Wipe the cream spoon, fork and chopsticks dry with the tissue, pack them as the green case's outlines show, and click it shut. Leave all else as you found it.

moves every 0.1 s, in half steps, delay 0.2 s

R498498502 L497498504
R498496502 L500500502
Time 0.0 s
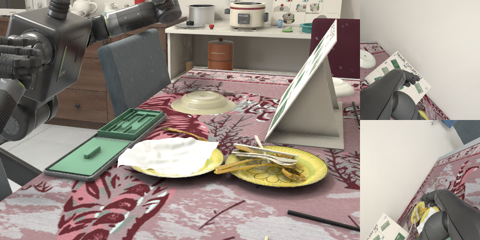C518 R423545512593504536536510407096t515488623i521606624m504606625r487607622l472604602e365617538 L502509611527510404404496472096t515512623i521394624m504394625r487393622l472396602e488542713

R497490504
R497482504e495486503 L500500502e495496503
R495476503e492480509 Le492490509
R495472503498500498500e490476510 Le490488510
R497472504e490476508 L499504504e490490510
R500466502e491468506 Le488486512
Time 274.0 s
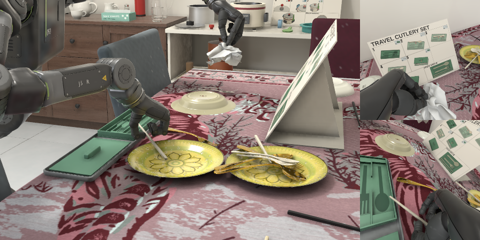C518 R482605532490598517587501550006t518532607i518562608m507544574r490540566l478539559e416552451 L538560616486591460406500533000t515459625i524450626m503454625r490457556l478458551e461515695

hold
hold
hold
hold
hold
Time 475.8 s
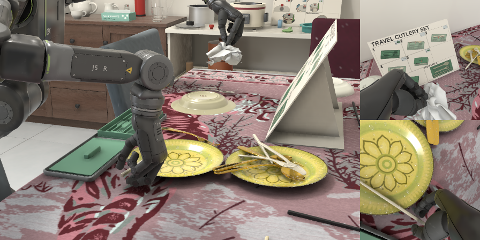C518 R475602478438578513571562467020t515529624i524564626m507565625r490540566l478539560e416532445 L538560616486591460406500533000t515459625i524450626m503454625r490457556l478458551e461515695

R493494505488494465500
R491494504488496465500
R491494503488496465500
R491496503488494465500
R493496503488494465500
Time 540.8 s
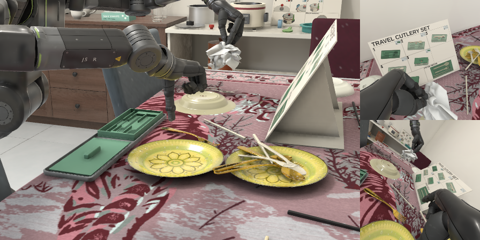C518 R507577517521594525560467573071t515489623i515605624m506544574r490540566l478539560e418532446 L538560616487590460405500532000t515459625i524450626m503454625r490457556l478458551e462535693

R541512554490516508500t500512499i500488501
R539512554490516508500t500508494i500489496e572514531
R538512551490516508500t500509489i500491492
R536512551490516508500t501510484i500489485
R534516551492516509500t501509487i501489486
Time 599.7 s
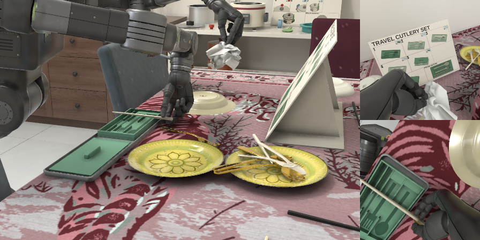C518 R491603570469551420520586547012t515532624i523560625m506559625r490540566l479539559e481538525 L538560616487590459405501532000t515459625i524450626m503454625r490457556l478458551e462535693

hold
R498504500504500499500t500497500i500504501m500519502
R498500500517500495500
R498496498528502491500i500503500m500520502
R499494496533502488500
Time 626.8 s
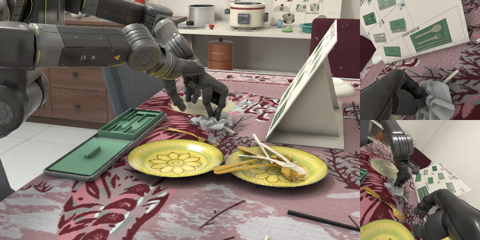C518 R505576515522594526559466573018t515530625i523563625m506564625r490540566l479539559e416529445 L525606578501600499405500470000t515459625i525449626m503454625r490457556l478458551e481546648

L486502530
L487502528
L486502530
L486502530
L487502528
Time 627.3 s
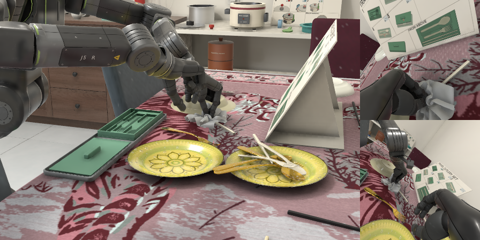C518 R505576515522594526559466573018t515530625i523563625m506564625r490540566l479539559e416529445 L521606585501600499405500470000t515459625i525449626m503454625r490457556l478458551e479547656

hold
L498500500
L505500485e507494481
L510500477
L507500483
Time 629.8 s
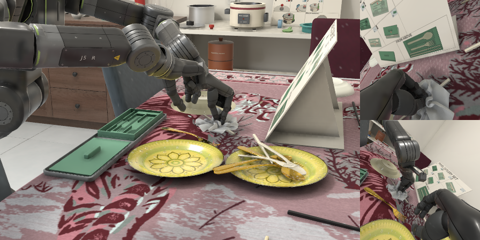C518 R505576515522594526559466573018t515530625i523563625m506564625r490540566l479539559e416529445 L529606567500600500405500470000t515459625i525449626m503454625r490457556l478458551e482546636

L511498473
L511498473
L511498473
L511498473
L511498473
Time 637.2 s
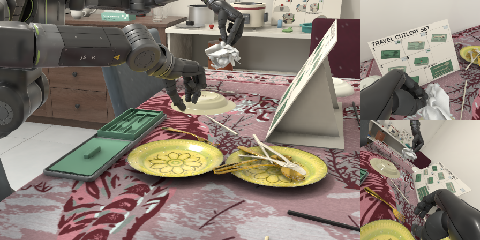C518 R505576515522594526559466573018t515530625i523563625m506564625r490540566l479539559e416529445 L538560616487591460405500532000t515458625i525449626m503454625r490457556l478458551e462534693

hold
hold
hold
hold
hold
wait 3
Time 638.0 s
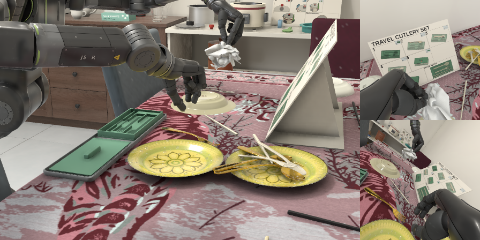C518 R505576515522594526559466573018t515530625i523563625m506564625r490540566l479539559e416529445 L538560616487591460405500532000t515458625i525449626m503454625r490457556l478458551e462534693

hold
hold
hold
hold
hold
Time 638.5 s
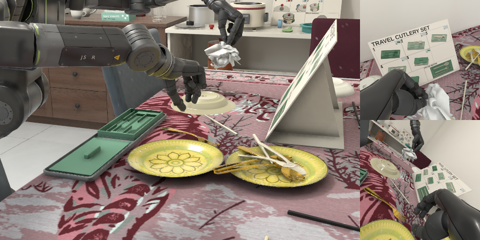C518 R505576515522594526559466573018t515530625i523563625m506564625r490540566l479539559e416529445 L538560616487591460405500532000t515458625i525449626m503454625r490457556l478458551e462534693

hold
hold
hold
hold
hold
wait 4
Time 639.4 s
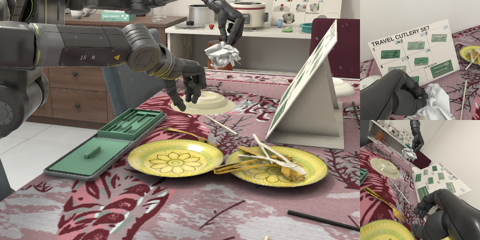C518 R505576515522594526559466573018t515530625i523563625m506564625r490540566l479539559e416529445 L538560616487591460405500532000t515458625i525449626m503454625r490457556l478458551e462534693

hold
hold
hold
hold
hold
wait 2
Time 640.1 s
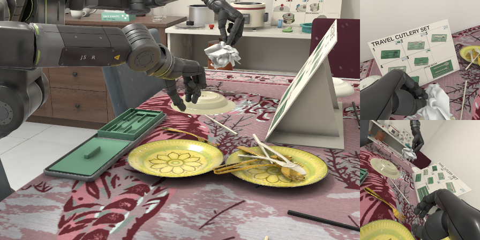C518 R505576515522594526559466573018t515530625i523563625m506564625r490540566l479539559e416529445 L538560616487591460405500532000t515458625i525449626m503454625r490457556l478458551e462534693

hold
hold
hold
hold
hold
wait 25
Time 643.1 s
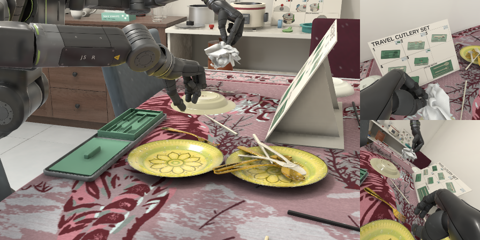C518 R505576515522594526559466573018t515530625i523563625m506564625r490540566l479539559e416529445 L538560616487591460405500532000t515458625i525449626m503454625r490457556l478458551e462534693

hold
hold
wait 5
Le500486502
Le499470506
Le499464506
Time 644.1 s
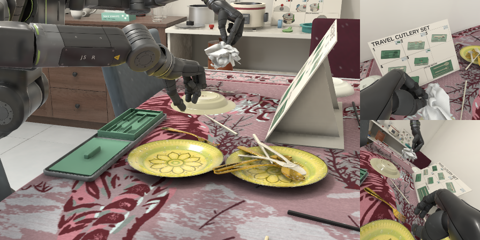C518 R506576515522594526559466573018t515530625i523563625m506564625r490540566l479539559e416529445 L538560616487591460405500533000t515458625i525449626m503454625r490457556l478458551e462533693

Le499464506
Le499468504
hold
hold
hold
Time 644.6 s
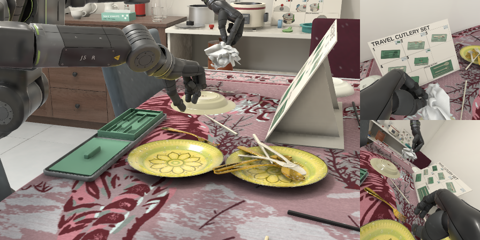C518 R506576515522594526559466573018t515530625i523563625m506564625r490540566l479539559e416529445 L538560616487591460405500532000t515458625i525449626m503454625r490457556l478458551e462525695

hold
hold
L488518477510488502500
L478536453518476501500
L472544440522470500500
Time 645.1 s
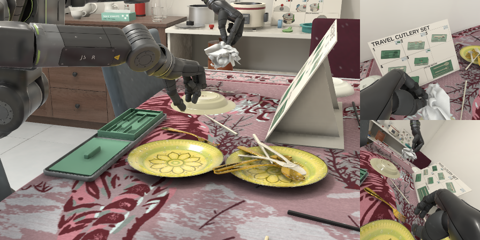C518 R505576515522594526559466573018t515530625i523563625m506564625r490540566l479539559e416529445 L537561615487591462404499529000t515458625i525449626m503454625r490457556l478458551e462525694

L472544440523468498500
L474544442523468498500
L474544442523468498500e549494432
L476544443522468500500
L474544442522468500500
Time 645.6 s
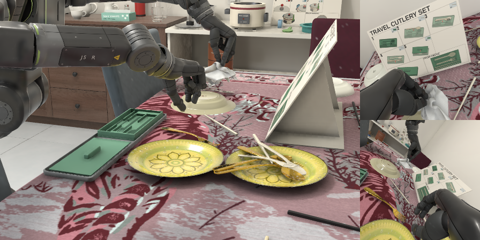C518 R506576515522594526559466573018t515530625i523563625m506564625r490540566l479539559e416529445 L531574600496598479400496501000t515458625i525449626m503454625r490457556l478458551e472523682

L475544445523468498500
L477544449523470498500
L481548460518476499500
L487550473512484500500e515522438
L492554486e507524463
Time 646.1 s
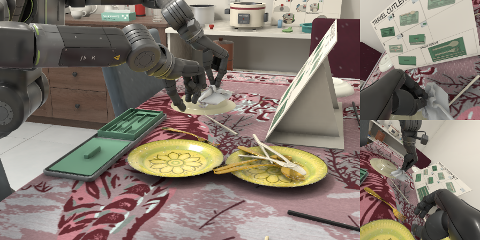C518 R505576515522594526559466573018t515530625i523563625m506564625r490540566l479539559e416529445 L525586587500600497403500475000t515458625i525449626m503454625r490457556l478458551e483527659

L495556493e502528480
L496556499e500530488
L498548500
L498536502
L498526502
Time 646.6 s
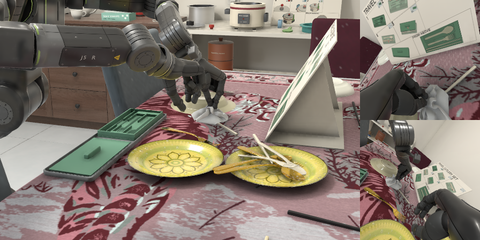C518 R505576515522594526559466573018t515530625i523563625m506564625r490540566l479539559e416529445 L525601584500600500404500471000t515458625i525449626m503454625r490457556l478458551e483534653

L497520506
L497516508500498500500
L494508513
L491502519
L488502524
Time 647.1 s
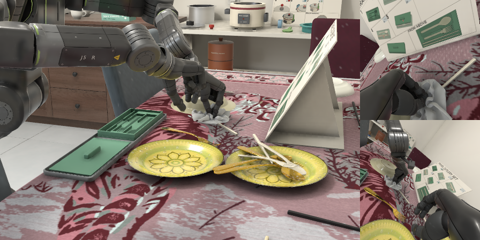C518 R505576515522594526559466573018t515530625i523563625m506564625r490540566l479539559e416529445 L524606585500600500404500471000t515458625i525449626m503454625r490457556l478458551e483537653

L487502526
L488502524
L491502519
L494502509
L500502498
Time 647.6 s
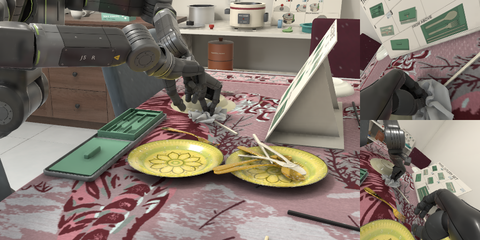C518 R505576515522594526559466573018t515530625i523563625m506564625r490540566l479539559e416529445 L522606591500600500404500471000t515458625i525449626m503454625r490457556l478458551e481537659

L504500489
L507500481t502483493m502506496e506496479
R500498502 L508500479t501489496i498507498m502503498
L507500481t500492497i498506498m502503498r500500502l501501502
L505500485r500501503l501501503
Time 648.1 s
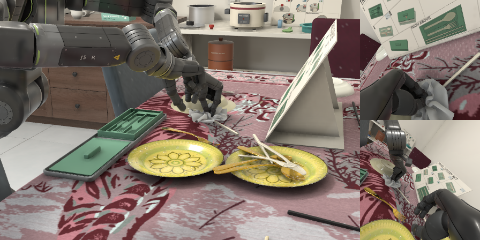C518 R506576515522594526559466573018t515530625i523563625m506564625r490540566l479539559e416529445 L523606587500600500404500471000t516458625i525449626m505453625r490457556l478458551e482536655

L501500492t500490497r500501503l501501503
L497500504t500489496i497507497
L492500513t500488496m500505497
L488500520t500487496i497509497m500506497
L488500524t500486495r500500499l500500499
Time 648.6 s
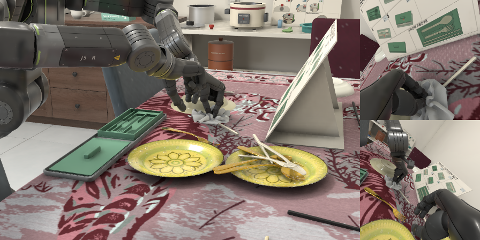C518 R506576515522594526559466573018t515530625i523563625m506564625r490540566l479539559e416529445 L524606586500600500404500471000t517458625i525448626m506452626r490458560l479459554e482537654

L490500525t499485494i496511496m499508496
L490502521t499483493r500499498l500500498
Lt499482493i496511496m498509495r500499498
L498500502t499481493i496512496r500499498l500499499
L504500491l500499499
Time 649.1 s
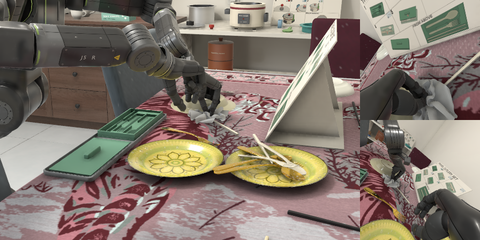C518 R506576515522594526559466573018t515530625i523563625m506564625r490540566l479539559e416529445 L522606591500600500404500471000t518458625i525448626m508452626r490458558l478459552e481537659

L507500483r500499499
L508500479t499481492
L508500479e507496475
L508500479r500500499
L507498481
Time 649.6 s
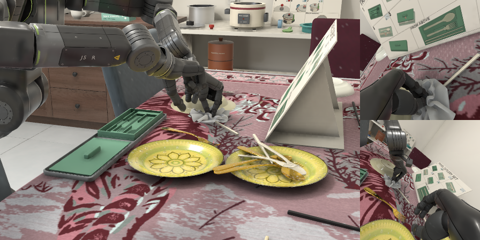C518 R506576515522594526559466573018t515530625i523563625m506564625r490540566l479539559e416529445 L523606587500600500404500471000t518458625i526448626m508452626r490457557l478458551e482537654

L502494488
L501488496
L500476500
L498462502
L498446502
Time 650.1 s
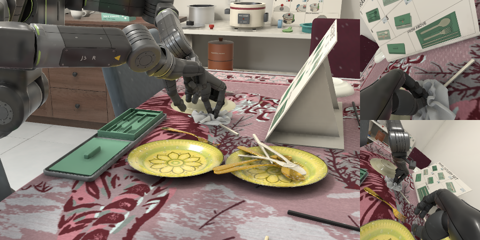C518 R506576515522594526559466573018t515530625i523563625m506564625r490540566l479539559e416529445 L525604584500600500404500471000t518458625i526448626m508452626r490457556l478458551e483536652

L500432502
L500416502e503452507
L499408504498502500500e503446509
L502412513496506499500e498452524
L506428523492512501500e490466543
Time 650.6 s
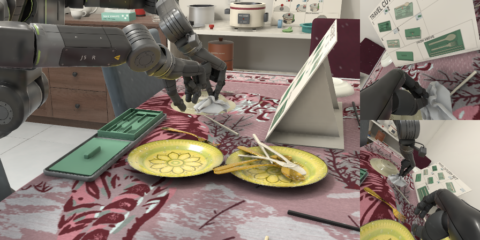C518 R506576515522594526559466573018t515530625i523563625m506564625r490540566l479539559e416529445 L525586584501600499404501471000t518458625i526448626m508452626r490457556l478458551e484526654

L513442541486520501500
L519452554480528500500
L522462561478530500500
L522468561478530500500
L522470561477532502500
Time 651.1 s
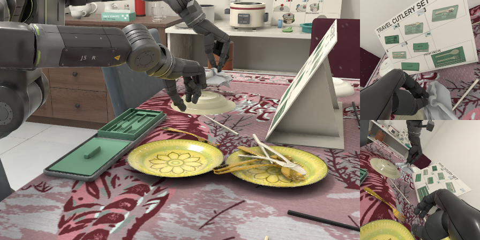C518 R506576515522594526559466573018t515530625i523563625m506564625r490540566l479539559e416529445 L529571594499599486401498490000t518458625i526448626m508452626r490457556l478458551e477521673

L524470561477532502500
L524468561476532500500e455504561
L522470561476532500500
L523468563476532500500
L522472559478528500500
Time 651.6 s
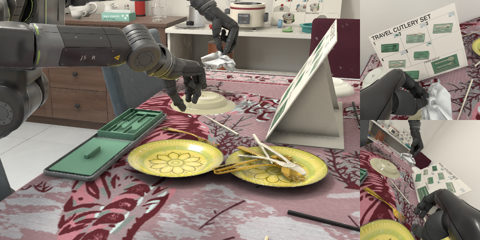C518 R506576515522594526559466573018t515530625i523563625m506564625r490540566l479539559e416529445 L535563609491594468402497519000t518458625i526448626m508452626r490457556l478458551e465523691

L514482537486518500500
hold
hold
hold
hold
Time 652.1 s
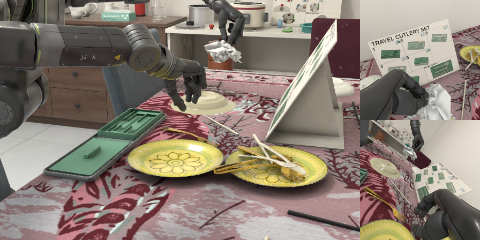C518 R506576515522594526559466573018t515530625i523563625m506564625r490540566l479539559e416529445 L538560616486590460406500533000t517458625i526448626m508452626r490457556l478458551e462525695

L498498502
hold
hold
hold
hold
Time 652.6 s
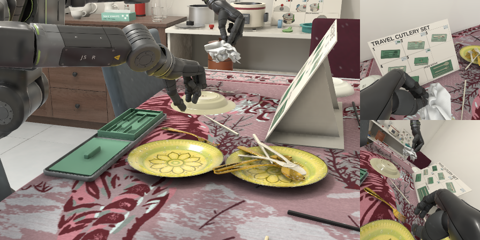C518 R506576515522594526559466573018t515530625i523563625m506564625r490540566l479539559e416529445 L538560616486590460405500533000t517458625i526448626m508452626r490457556l478458551e462525695

hold
hold
hold
hold
hold
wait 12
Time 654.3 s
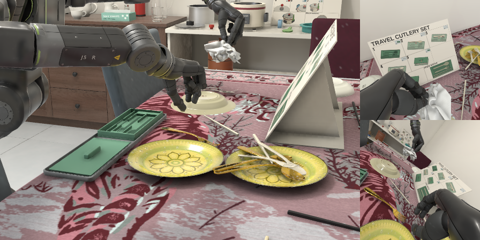C518 R506576515522594526559466573018t515530625i523563625m506564625r490540566l479539559e416529445 L538560616486590460405500533000t517458625i526448626m508452626r490457556l478458551e462525695

hold
hold
hold
hold
hold
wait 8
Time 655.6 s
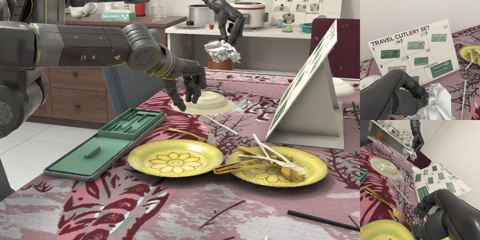C518 R506576515522594526559466573018t515530625i523563625m506564625r490540566l479539559e416529445 L538560616486590460405500533000t517458625i526448626m508452626r490457556l478458551e462525695

hold
hold
hold
hold
hold
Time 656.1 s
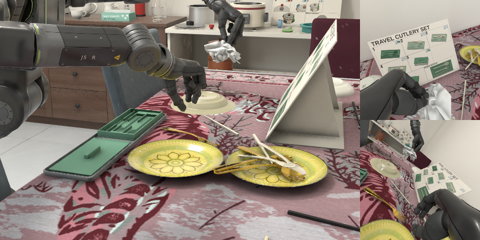C518 R506576515522594526559466573018t515530625i523563625m506564625r490540566l479539559e416529445 L538560616486590460405500533000t517458625i526448626m508452626r490457556l478458551e462525695

hold
hold
hold
hold
hold
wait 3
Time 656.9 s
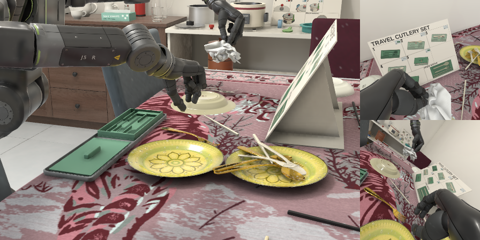C518 R506576515522594526559466573018t515530625i523563625m506564625r490540566l479539559e416529445 L538560616486590460405500533000t518458625i526448626m508452626r490457556l478458551e462525695

hold
hold
hold
hold
hold
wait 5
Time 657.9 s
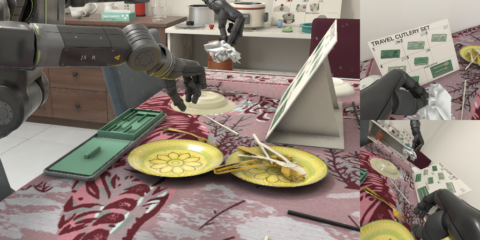C518 R506576515522594526559466573018t515530625i523563625m506564625r490540566l479539559e416529445 L538560616486590460405500533000t518458625i526448626m508452626r490457556l478458551e462525695

hold
hold
hold
hold
hold
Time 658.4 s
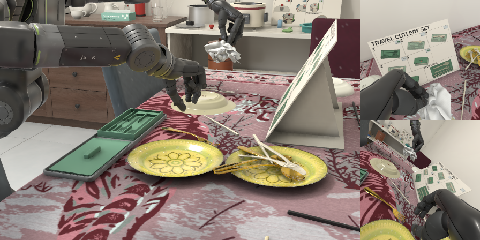C518 R506576515522594526559466573018t515530625i523563625m506564625r490540566l479539559e416529445 L538560616486590460405500533000t518458625i526448626m508452626r490457556l478458551e462525695

hold
hold
hold
hold
hold
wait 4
